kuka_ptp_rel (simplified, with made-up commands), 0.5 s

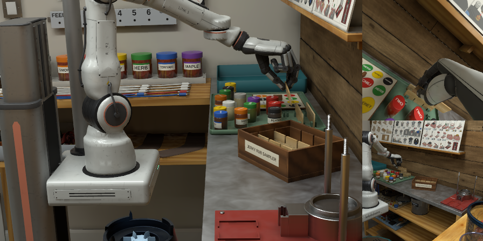R joints -36 -4 121 -82 36 80, 599 254 118, 36 -1 -93, 93 2 36, 0, tips 21 56 176, 32 75 178, 10 75 177, -14 58 84, -30 58 76. Torso joints 368. Base. Camera 410 -1591 509, -8 96 -26, 100 7 -4

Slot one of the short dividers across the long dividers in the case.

PTP_REL {A1 3.50, A2 -4.04, A3 1.86, A4 -3.34, A5 15.74, A6 0.04}
SET_ring({ring_x -0.8, ring_y 2.3, ring_z -3.3})
SET_little({little_x -0.6, little_y 1.2, little_z -3.3})
